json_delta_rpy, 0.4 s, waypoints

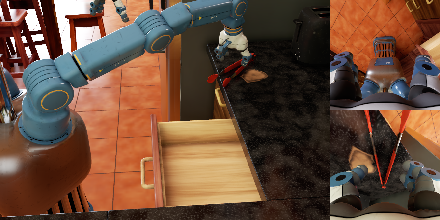R 657 -427 981, 25 2 -97, 9 99 4, 65, tips 0 -45 116, 15 43 118, -15 43 118. L 447 -24 1132, 0 0 -100, 0 -100 0, 115, tips 0 72 116, 15 -71 117, -15 -71 117. Camera -482 -955 1588, 66 49 -56, 59 -81 -1

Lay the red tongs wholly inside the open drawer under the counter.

{"right": {"position": {"x": 6.0, "y": 0.4, "z": -47.6}, "thumb": {"thumb_x": 0.0, "thumb_y": -0.1, "thumb_z": 0.2}, "index": {"index_x": 0.0, "index_y": 0.4, "index_z": 0.0}, "middle": {"middle_x": 0.0, "middle_y": 0.4, "middle_z": 0.0}}}
